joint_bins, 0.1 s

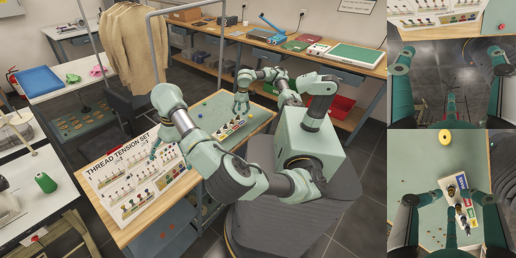R joints 95 88 -79 136 -123 126 86, 287 -398 908, 0 0 -100, -14 99 0, 40, tips 0 -28 146, 24 14 146, -24 14 146. L joints 129 32 -103 78 -109 133 -98, 503 214 1125, 0 0 -100, -9 -100 0, 142, tips 0 82 147, 71 -41 147, -71 -41 147. Torso joints 253. Base. Camera 306 666 1664, 20 -73 -66, -97 -24 -3

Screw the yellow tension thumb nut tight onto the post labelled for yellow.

127 135 130 128 129 130 84 72 128 128 128 128 128 128 128 128 128 128 128 128 128 128 128 128 255 128 128 128 128 128 128 128 128 128 128 128 128 128
